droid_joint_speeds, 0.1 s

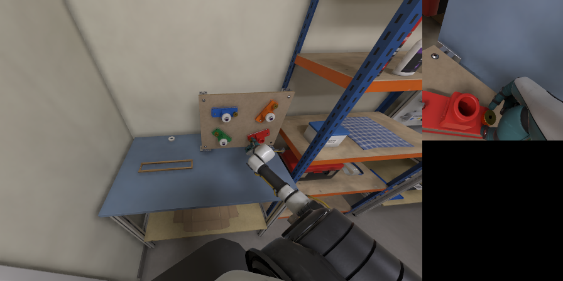R joints -1 41 84 10 -38 -144, 499 -591 945, 91 -42 0, -2 -3 -100, 17, tips 14 24 125, 16 68 125, 7 45 75, -9 41 66, -21 39 59. Torso joints 434. Base. Head -30 42. Camera 64 -47 1544, 64 -37 -67, -50 -87 0

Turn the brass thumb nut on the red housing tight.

[0.00, 0.00, 0.00, 0.00, 0.00, 0.00, 0.88, -0.049, 0.033, 0.000, 0.051, -0.028, 0.000, 0.000, 0.000, 0.000, 0.000, 0.000, 0.000, 0.000, 0.000, 0.000, 0.000, 0.000, 0.000, 0.00, 0.00, 0.00]
